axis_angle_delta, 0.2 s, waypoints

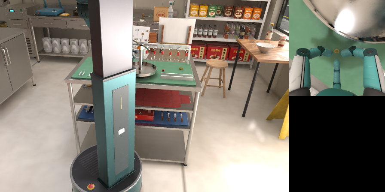R 338 -497 834, 0 0 -100, 32 95 0, 26, tips 0 -22 137, 18 11 136, -18 11 136. Base. Camera -1051 719 1558, 61 -63 -49, -70 -71 4

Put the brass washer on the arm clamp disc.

position: 0.0 0.0 -0.5; gripper: 2.6; thumb: 0.0 0.0 0.0; index: 0.0 0.0 0.0; middle: 0.0 0.0 0.0
base: 0.0 0.0 0.0
